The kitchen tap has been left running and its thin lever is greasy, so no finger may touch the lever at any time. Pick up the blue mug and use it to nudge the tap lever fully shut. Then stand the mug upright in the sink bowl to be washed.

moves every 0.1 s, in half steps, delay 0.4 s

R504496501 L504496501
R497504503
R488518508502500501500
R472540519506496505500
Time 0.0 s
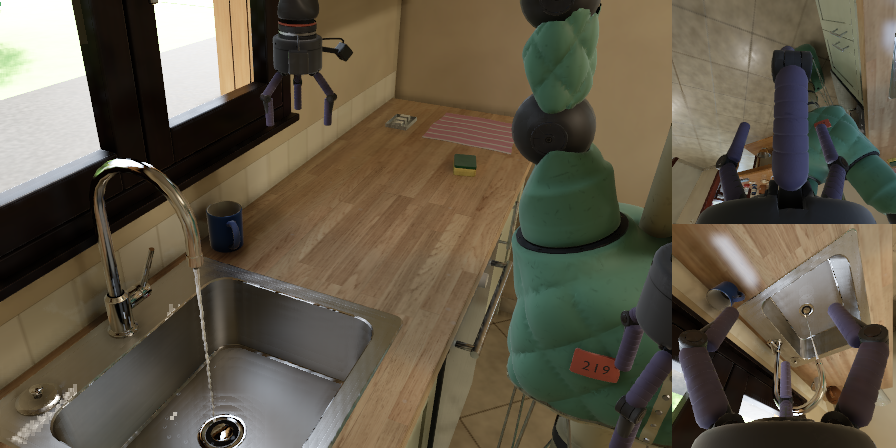C530 R484587494500600500590500457102e554484464 L566591330500600500410500543102e638495366

R455560528514492509500 L502498501
R441578535521488512500
R430588539529484515500
R426596543532482518500
R424598544536482519500
R424598546536482519500
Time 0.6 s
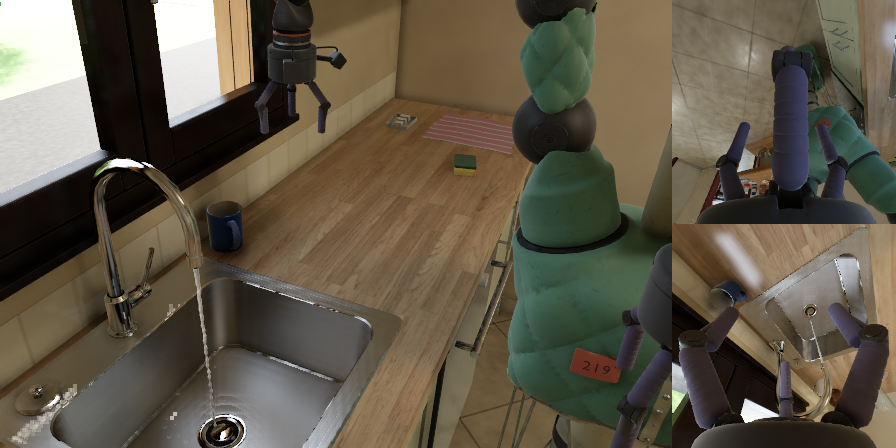C530 R480592497499600503591503459102e550486466 L566590330500600500410500543102e638495366

R425600548537482517500
R427600549537482517500
R430602549537482517500
R437598547534482515500
R445590546530484514500
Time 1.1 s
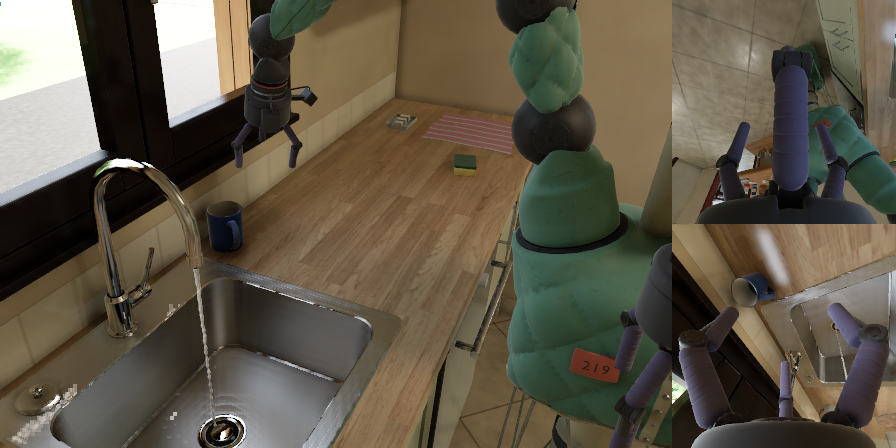C530 R465612505488596524594519472102e535495471 L566591330500600500410500543102e638495366

R460574540522490510500
R474554533
R485532521
R494512513503498503500
hold
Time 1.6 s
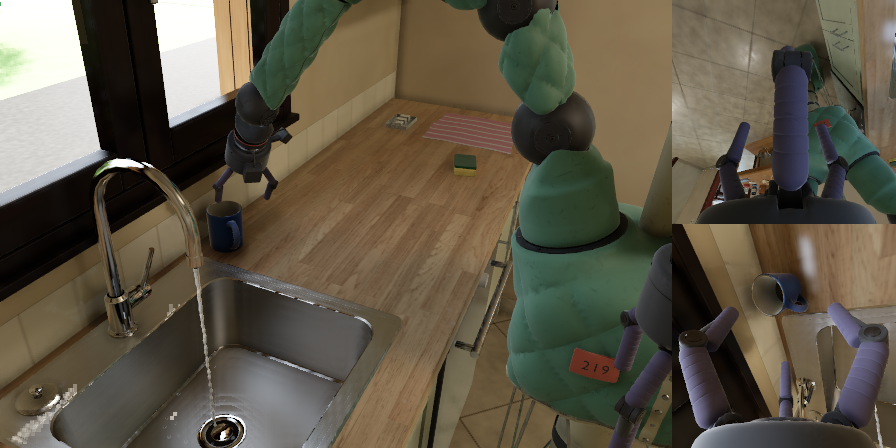C530 R451633515475587543594532489102e521513474 L566591330500600500410500543102e638495366

hold
hold
R502498501
R500500503
R497508510
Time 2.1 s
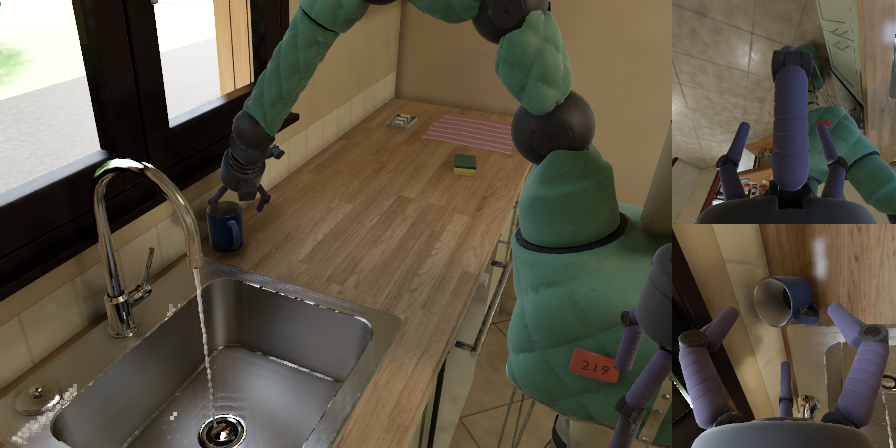C530 R447641519472583548593535494102e517521475 L566591330500600500410500543102e639495366

R491518521497500500500
R482536535496500499500
R475552547
R471564551496500499500
R473568550
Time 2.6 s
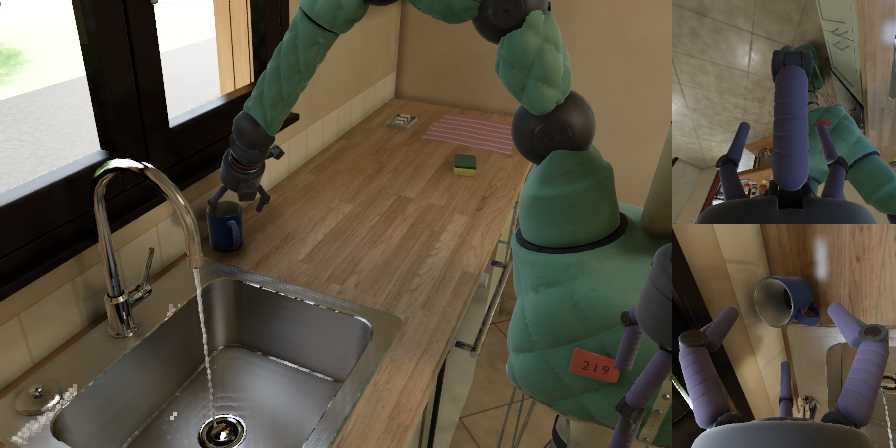C530 R446641520471583548593536494102e516522476 L566591330500600500410500543102e638495365

R476560542498500499500
R482550532
R487536526
R493528518
R497516513
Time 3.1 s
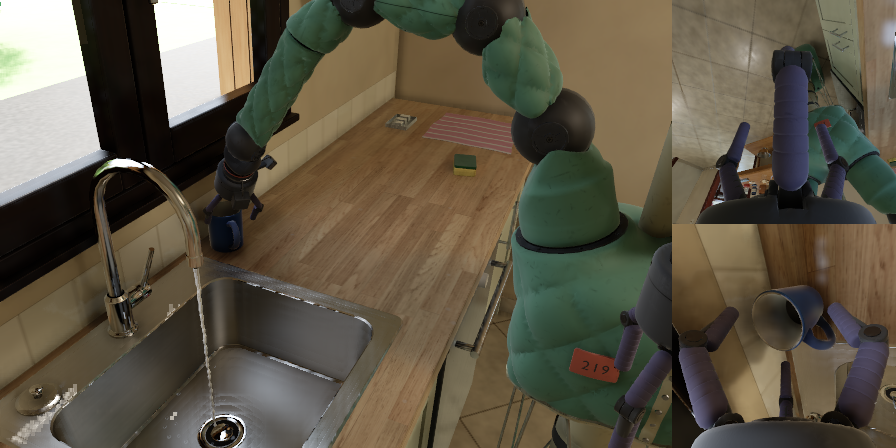C530 R442651527472584546594535493102e510532481 L566591330500600500410500543102e638495366

hold
hold
hold
hold
hold
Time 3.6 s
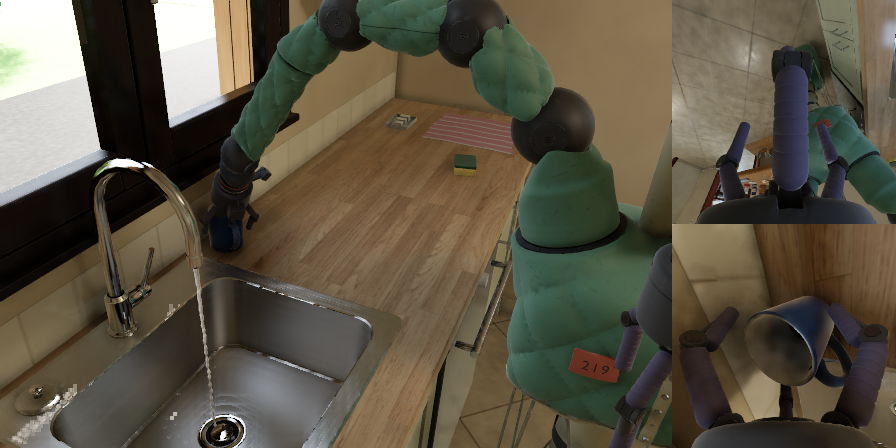C530 R438660533473585545594534493102e506541484 L566591330500600500410500543102e639495365

hold
hold
R504492501
hold
hold
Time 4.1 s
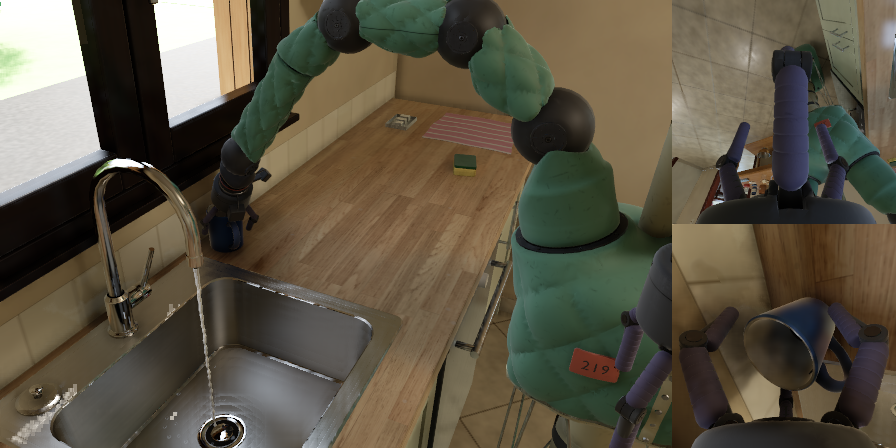C530 R438661534473585546594534493102e506541485 L566591330500600500410500543102e638495365

hold
hold
R503496500500500500460
R503496500500500500460
R504496501499500502460
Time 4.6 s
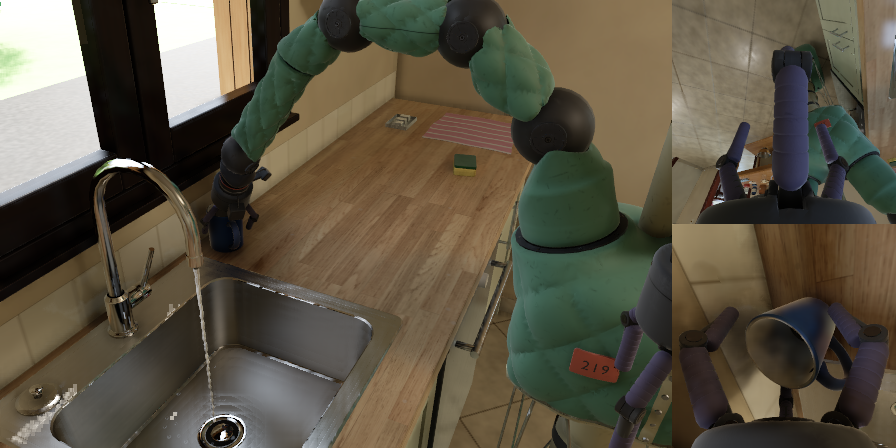C530 R438661534473585546594534493102e506541485 L566591330500600500410500543102e638495365

hold
R504498501
R503498500500500500461
hold
hold
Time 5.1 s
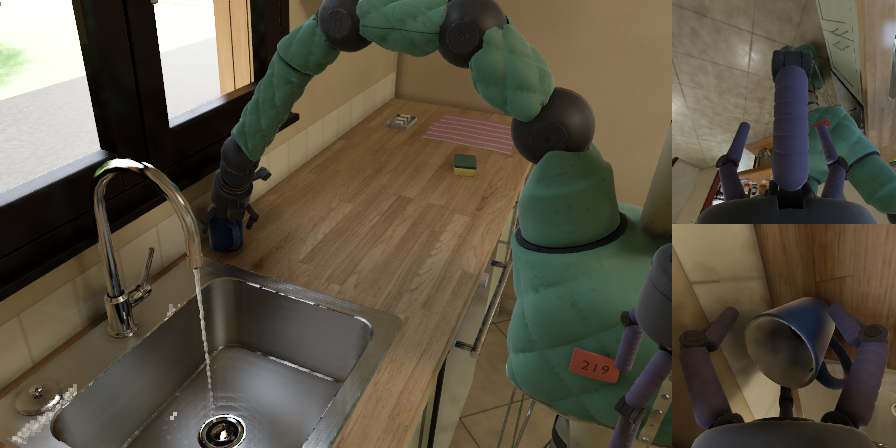C530 R438661534473585546594534493102e506541485 L566591330500600500410500543102e638495365

hold
hold
hold
hold
R504494501
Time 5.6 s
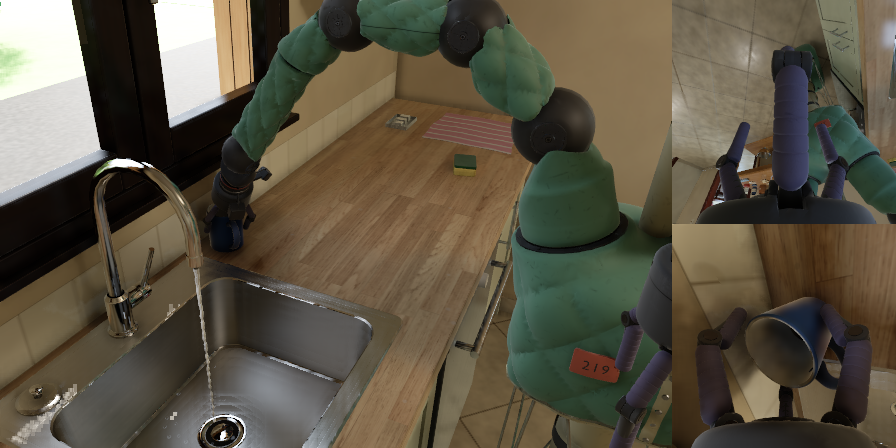C530 R438661534472585545594534493088e506541485 L566591330500600500410500543102e638495365

R507478498
R512456494
R518422481500494500500
R525396463500488500500
R533392431500478500500
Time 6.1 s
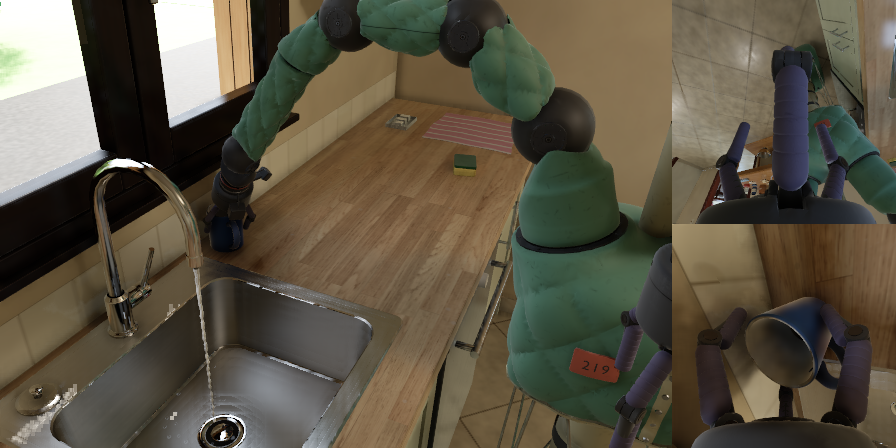C530 R438661534472585545594534493088e506541485 L566591330500600500410500543102e638495365

R534402404500470500500
R533424380500466500500
R529442366500464500500
R522454358498464499500
R517458355498464499500
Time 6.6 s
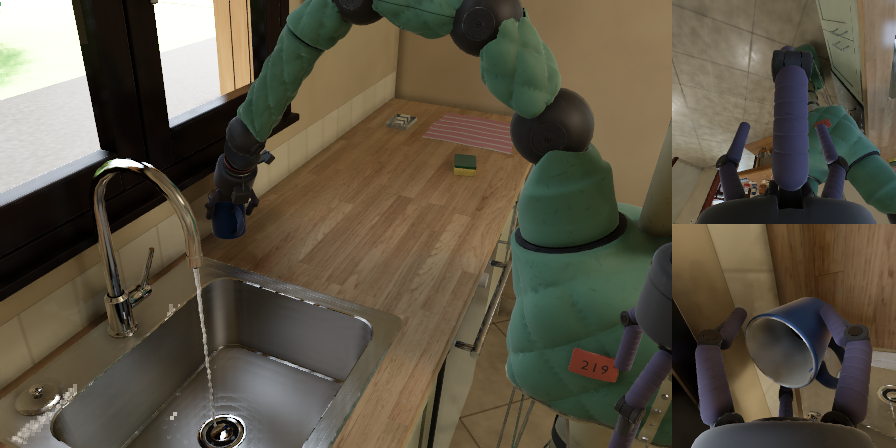C530 R441647528470585544594534498088e512528481 L566591330500600500410500543102e639495365

R503462353498464499500
R490466353499462502500
R470472355499462502500
R453476361499462502500
R438482373500468500500
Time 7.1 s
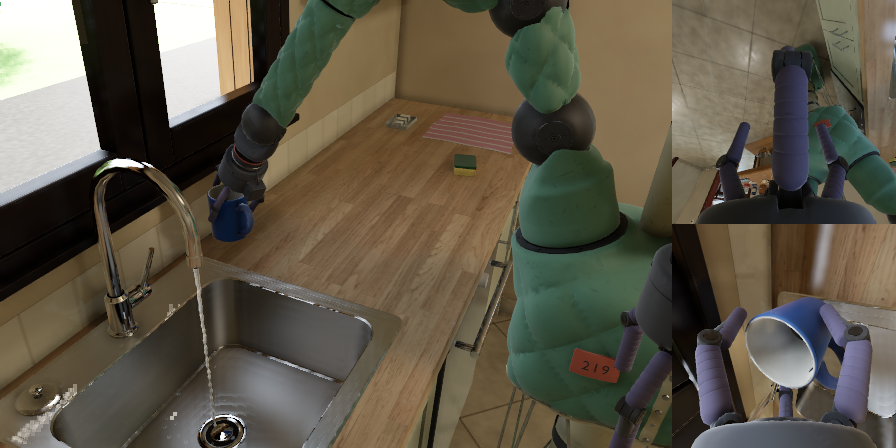C530 R446635502460585536592534521088e523514471 L566591330500600500410500543102e638495365

R433486389500476500500
R440490415500484500500
R455492441
R475494467
hold
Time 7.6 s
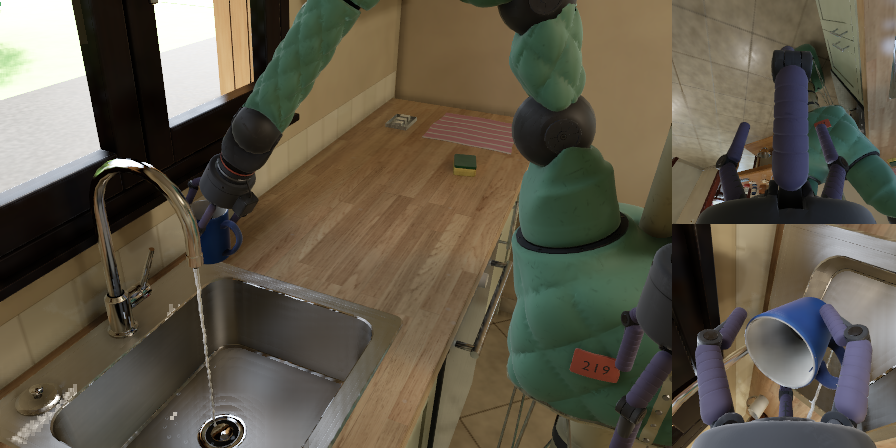C530 R439630473453585524583534543088e524511463 L566591330500600500410500543102e638495366

hold
R502492501
hold
hold
R502496501
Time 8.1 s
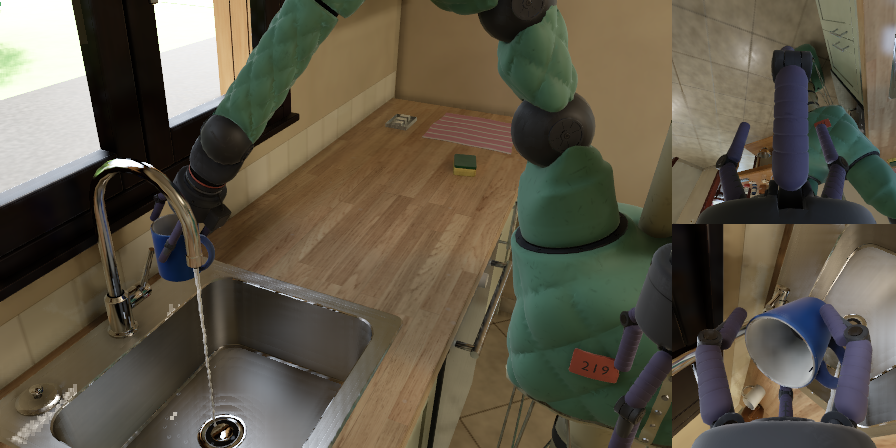C530 R430630461451585521580534549088e518513460 L566591330500600500410500543102e639495366

R497494503
R495494506
R491494508
R491496508
R491494508
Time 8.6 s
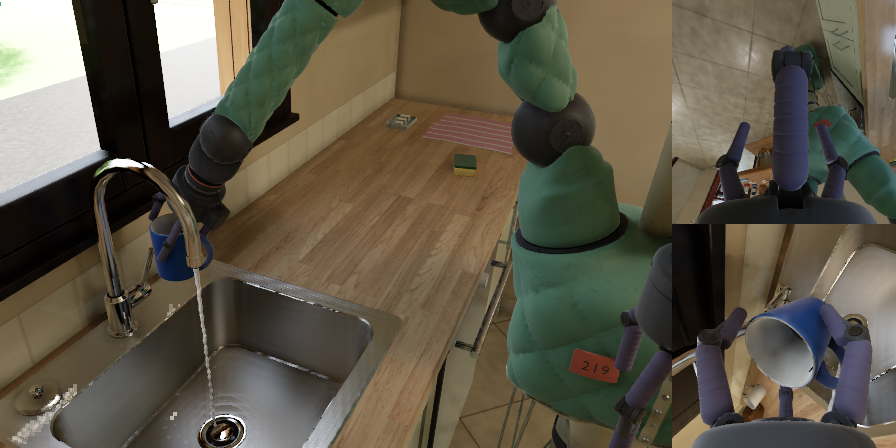C530 R430630461451585521580534549088e518513460 L566591330500600500410500543102e639495366

R491492508
R492492507
R492492507
R489490507
R487490507499500502500
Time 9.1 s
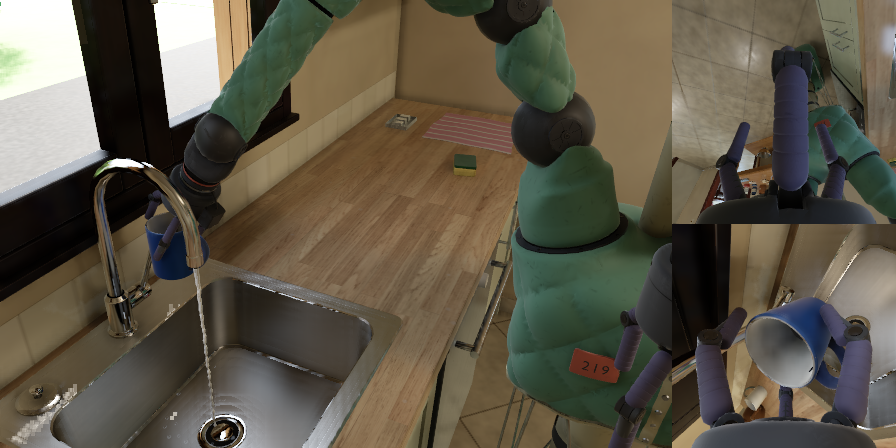C530 R428630462451585521580534549088e517514460 L566591330500600500410500543102e639495366

R485490509
R485490509
R485490509
R485490509
R485492509
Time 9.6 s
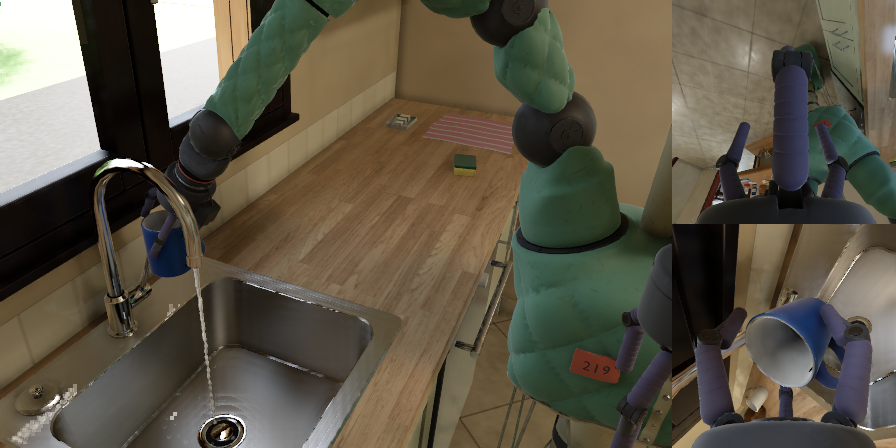C530 R426629463452585521580534549088e515514460 L566591330500600500410500543102e639495366

R485492509
R487492510
R487492510
R487492510
R487492510
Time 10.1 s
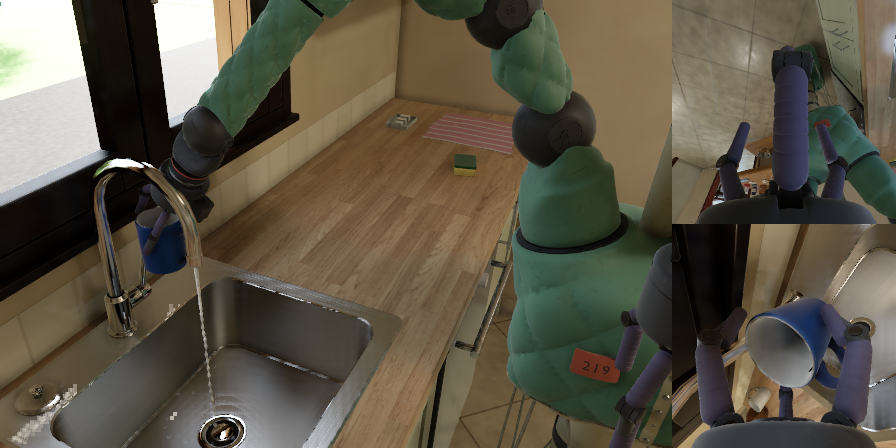C530 R423629464452585521580534549088e514514461 L566591330500600500410500543102e638495366

R490494510
R491494508
R492494507
R492494507
R492494507
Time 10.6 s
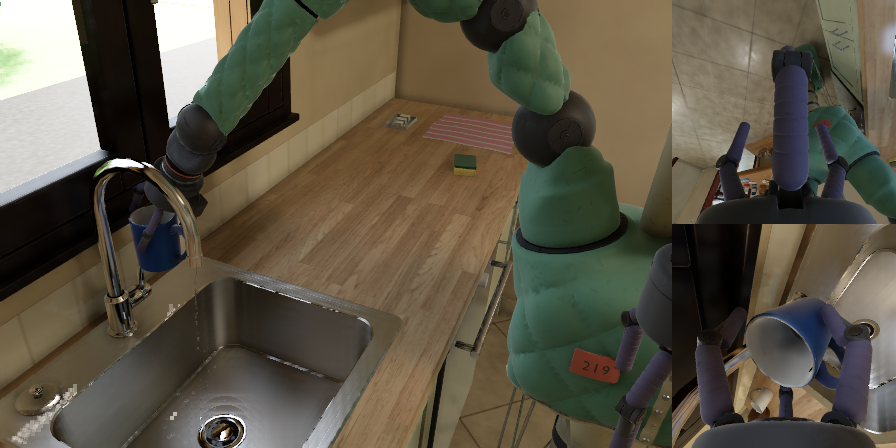C530 R420628466451585520580534549088e512515461 L566591330500600500410500543102e638495366

R491494508
R488494508
R502496501500500500500
hold
R504498501500500503500
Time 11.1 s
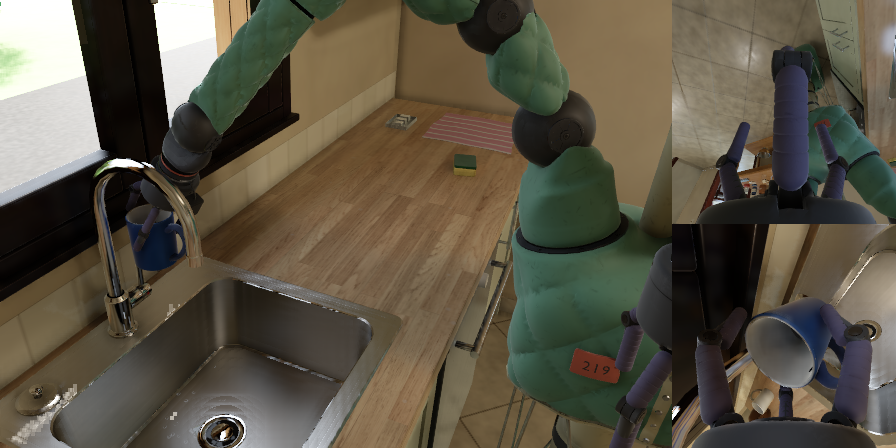C530 R418628466452585520580534549088e511516461 L566591330500600500410500543102e638495366

R503496503
R503492503
hold
hold
R514492499
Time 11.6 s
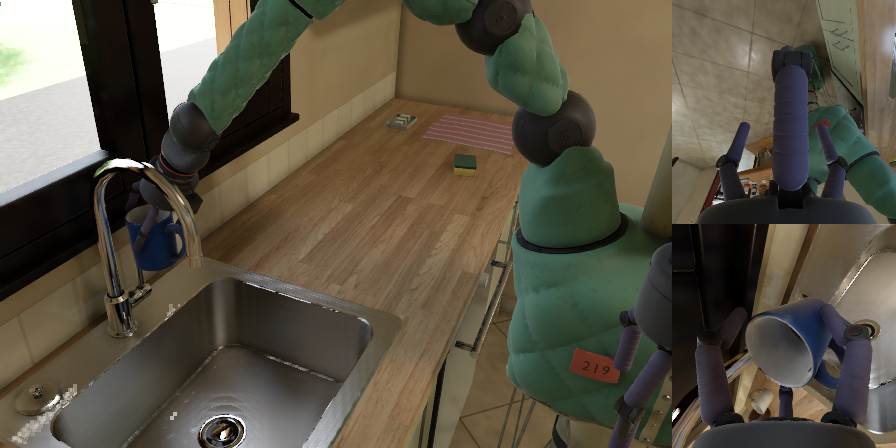C530 R418629466452586520580534549088e511516461 L566591330500600500410500543102e638495366

R531492494
R561502488502504501500
R592516482500508500500
R602544485500516500500
R598578497500524500500
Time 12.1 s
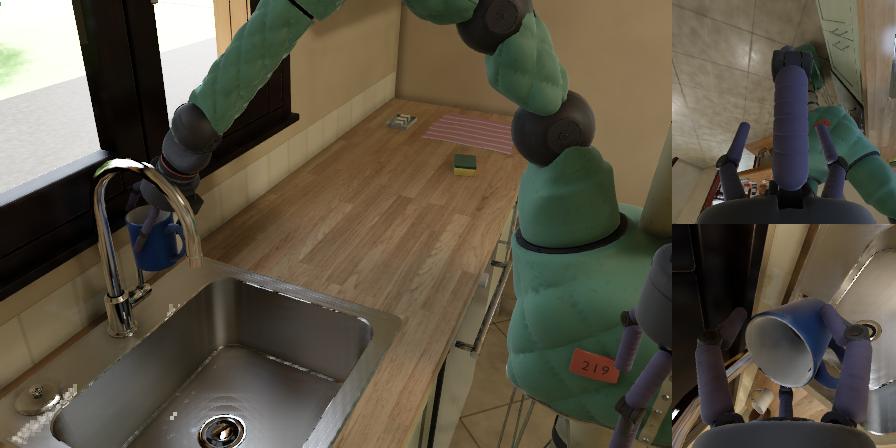C530 R418628466451585520580534549088e512516461 L566591330500600500410500543102e639495366

R584608504500530500500
R569626507500534500500
R560630502500536500500
R556632494498536499500
R550634489500536500500
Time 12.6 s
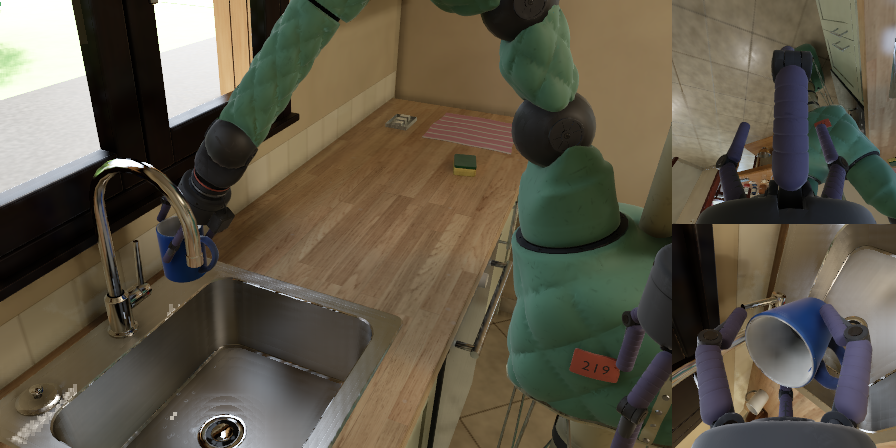C530 R432632464452585523582535545088e518515460 L566591330500600500410500543102e639495366

R541636487500534500500
R530638491500532500500
R521640494500530500500
R514634496499522502500
R510622498499514502500
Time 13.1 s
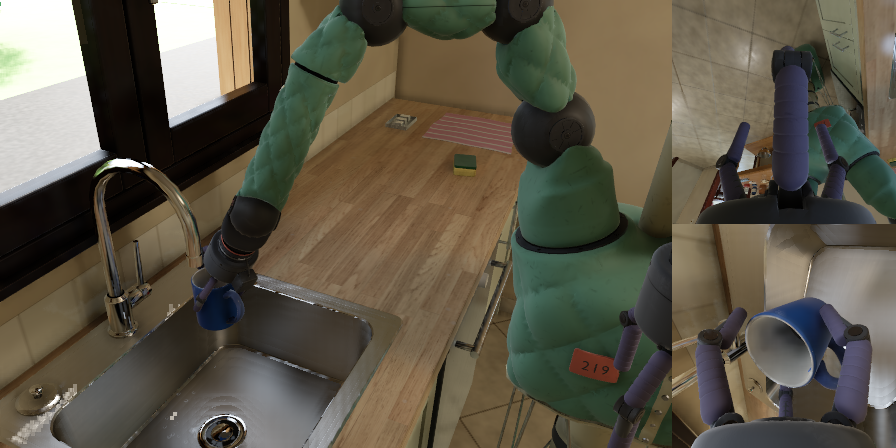C530 R446662464460585535592534521088e513534456 L566591330500600500410500543102e638495366

R508598499
R506572499
R503544500
hold
hold
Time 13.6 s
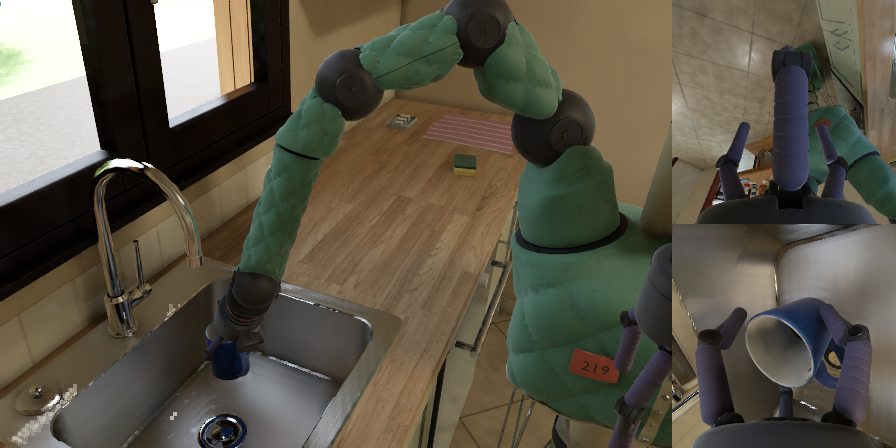C530 R449690462468585542594534504088e506560451 L566591330500600500410500543102e639495366

hold
hold
hold
R503498503
R502502501
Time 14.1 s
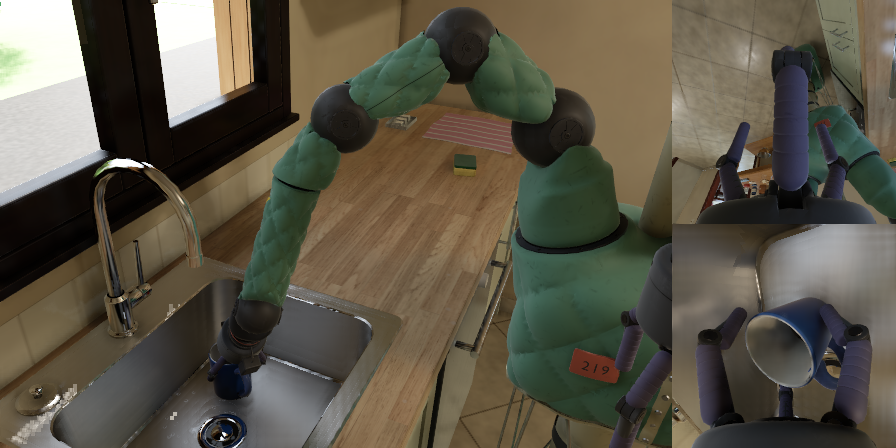C530 R450701462468585542594535503088e504570450 L566591330500600500410500543102e639495366

R503504500
R503506500
R504506501
R504504501
R503504500
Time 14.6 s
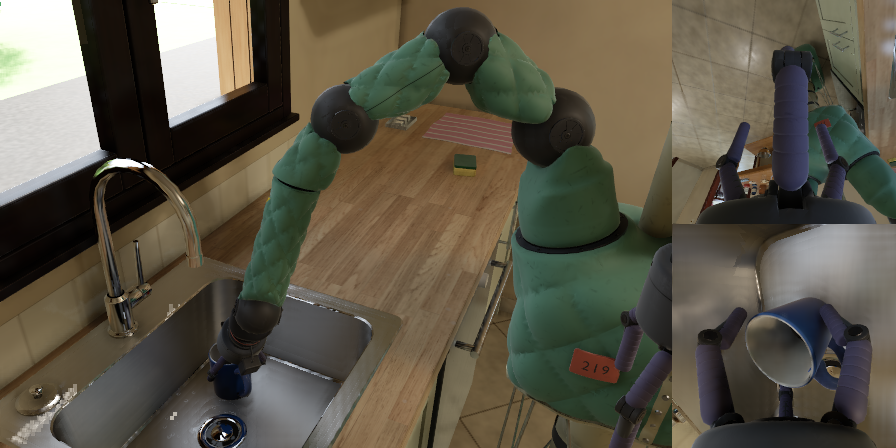C530 R450701462468585542594534503088e504570450 L566591330500600500410500543102e639495366

R503494500
hold
hold
hold
hold
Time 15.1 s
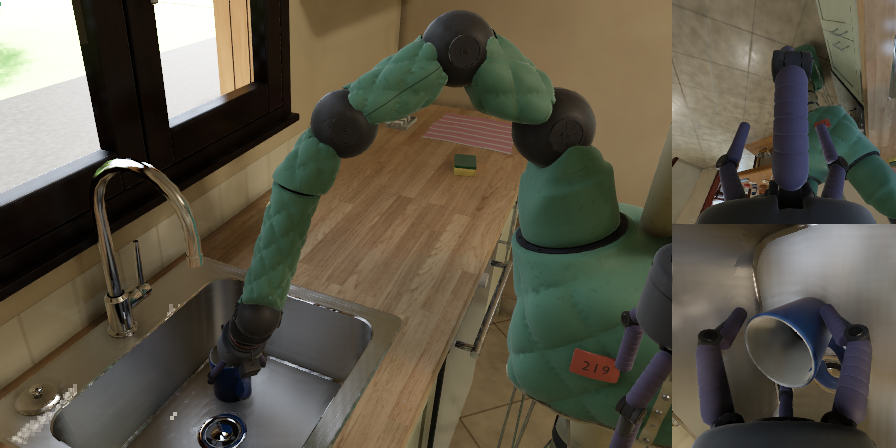C530 R450703462467585542594535503088e504572450 L566591330500600500410500543102e639495366

hold
R503496503500500500514
hold
hold
hold
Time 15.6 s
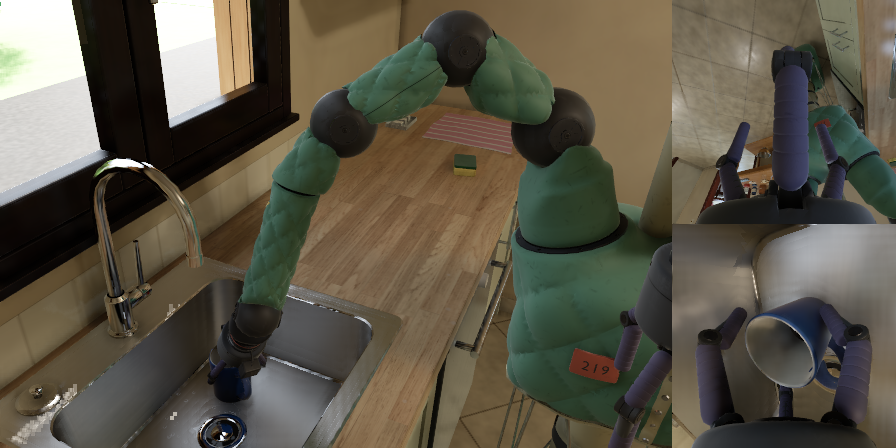C530 R450703462468585542594534503088e504572450 L566591330500600500410500543102e639495366

hold
hold
hold
hold
hold
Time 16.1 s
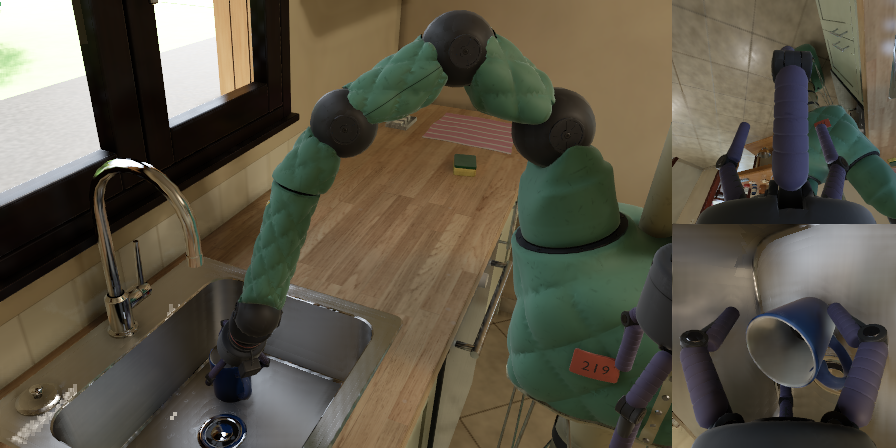C530 R450703462468585542594534503102e504572450 L566591330500600500410500543102e639495366

hold
R503492500
R505478497
R508458493
R510434490
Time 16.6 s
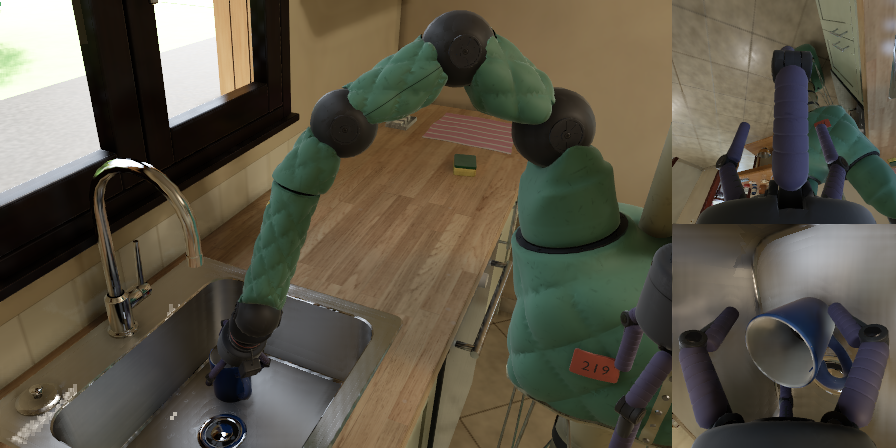C530 R450703462468585542594534503102e504572450 L566591330500600500410500543102e639495366

R513414487
R514390486
R515374484
R514362486
R514360486
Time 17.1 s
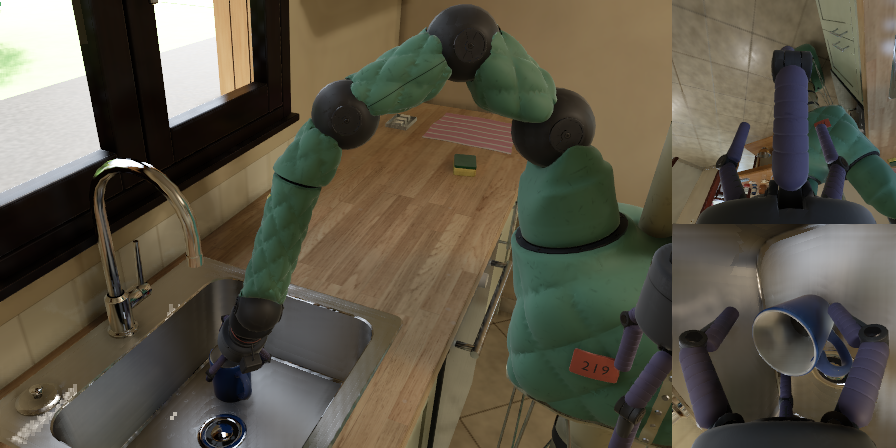C530 R450698461468585542594534503102e505567450 L566591330500600500410500543102e639495366

R513366487
R510378490
R509404492
R508430496
R506460499
